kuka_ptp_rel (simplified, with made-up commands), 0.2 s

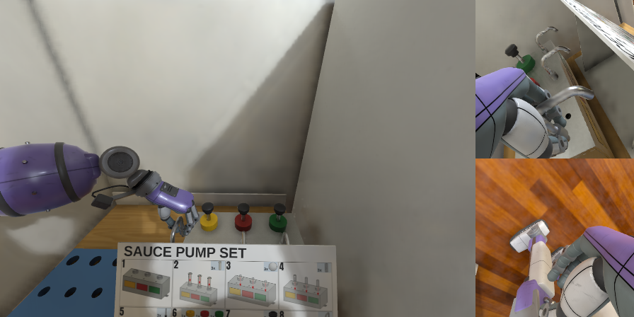R joints -15 23 -26 52 -29 23 -130, -29 -214 472, 75 43 -51, -60 12 -79, 30, tips 15 25 124, 21 69 125, 4 69 126, -12 70 122. L joints 127 73 -104 112 116 -56 -45, 443 223 972, 1 1 -100, -26 97 1, 8, tips 15 -35 124, 24 -59 125, 6 -58 125, -10 -43 56. Torso joints 419. Base. Camera 180 18 1331, 88 17 -45, 20 -98 0

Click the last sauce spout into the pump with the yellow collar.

R: GRIP(29.6)
L: PTP_REL {A1 -0.30, A2 -4.04, A3 1.09, A4 0.31, A5 -1.14, A6 1.22, A7 4.88}
L: GRIP(0.0)
L: SET_thumb({thumb_x -0.1, thumb_y -1.0, thumb_z 0.0})
L: SET_middle({middle_x 0.1, middle_y 1.0, middle_z -1.0})
